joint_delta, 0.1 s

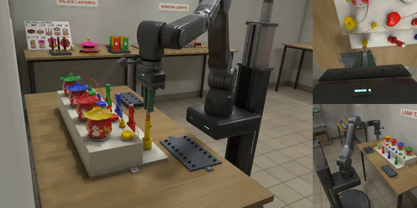R joints -33 43 57 -1 80 34, 606 269 161, 1 -1 -100, -2 -100 1, 13. Torso joints 365. Base. Camera 977 972 460, -46 -82 -34, -88 48 5

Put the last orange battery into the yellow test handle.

R500501503498495501497
